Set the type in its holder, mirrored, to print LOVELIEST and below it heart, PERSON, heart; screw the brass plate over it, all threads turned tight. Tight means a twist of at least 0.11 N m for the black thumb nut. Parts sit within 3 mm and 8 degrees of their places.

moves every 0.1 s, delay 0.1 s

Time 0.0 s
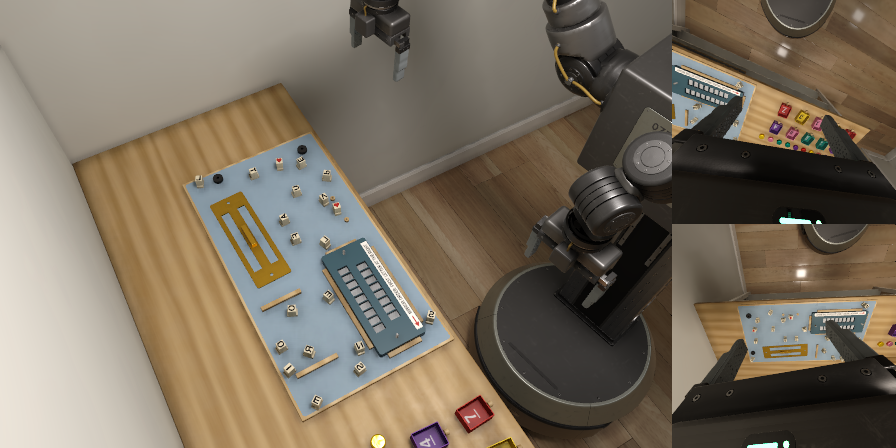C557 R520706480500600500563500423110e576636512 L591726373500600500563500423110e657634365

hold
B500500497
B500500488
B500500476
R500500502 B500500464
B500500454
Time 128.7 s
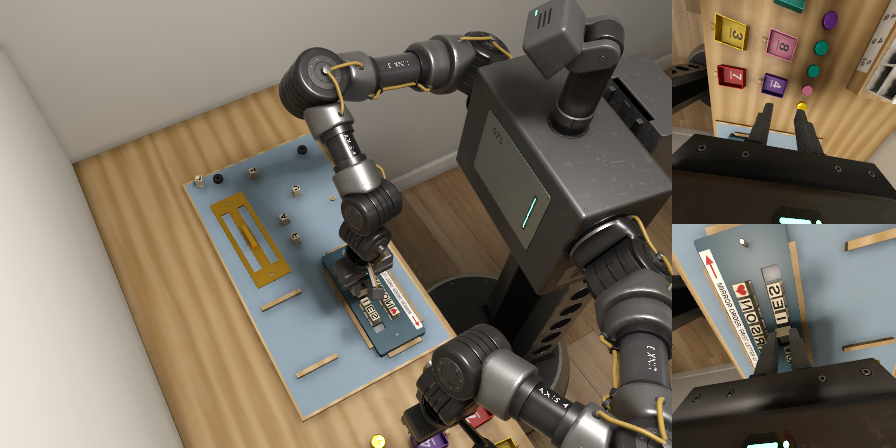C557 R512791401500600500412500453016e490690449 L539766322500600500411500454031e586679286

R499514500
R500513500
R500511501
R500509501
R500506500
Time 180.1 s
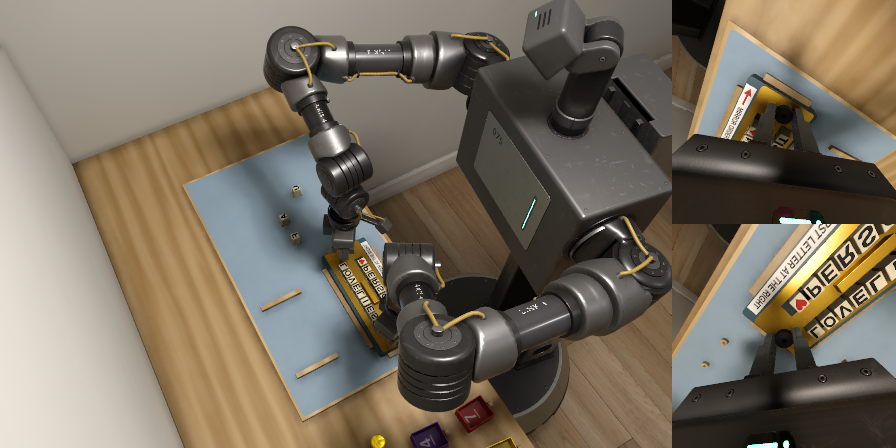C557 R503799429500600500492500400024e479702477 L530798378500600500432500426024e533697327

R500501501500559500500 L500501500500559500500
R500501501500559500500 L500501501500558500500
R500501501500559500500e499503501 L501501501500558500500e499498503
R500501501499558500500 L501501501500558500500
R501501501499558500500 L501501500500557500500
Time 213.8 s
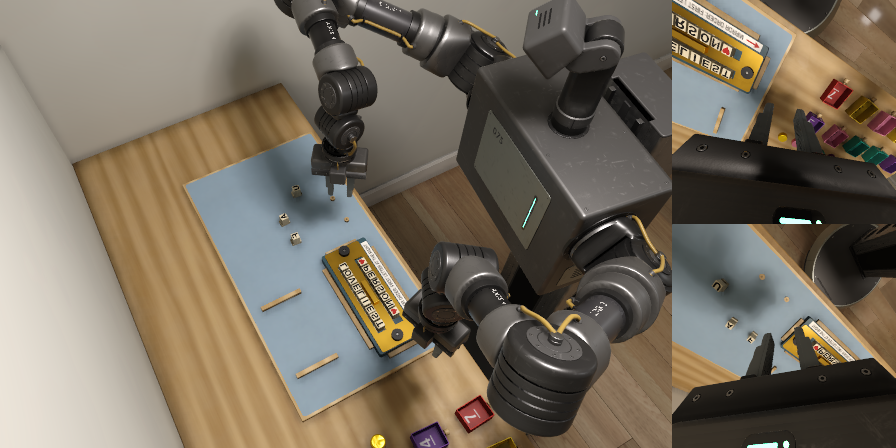C557 R501771449500600500599500488030e485680505 L542771361500600500570500429030e557669311

hold
hold
hold
hold
hold
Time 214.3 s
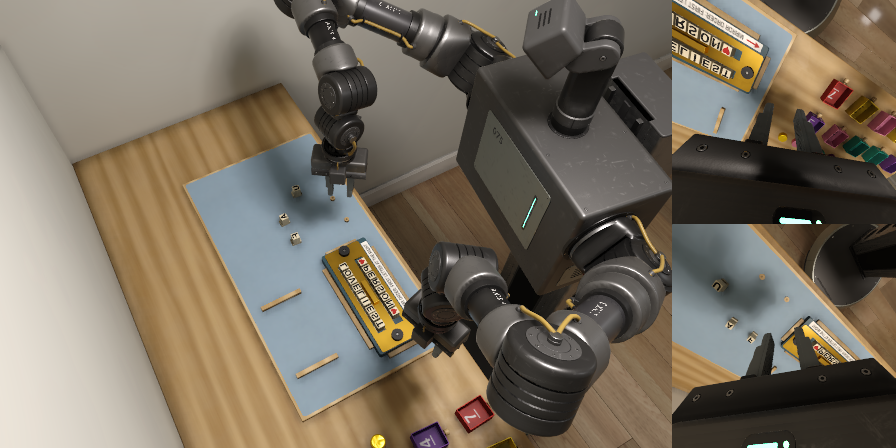C557 R501771449500600500599500488030e485680504 L542771361500600500570500429030e557669311

done
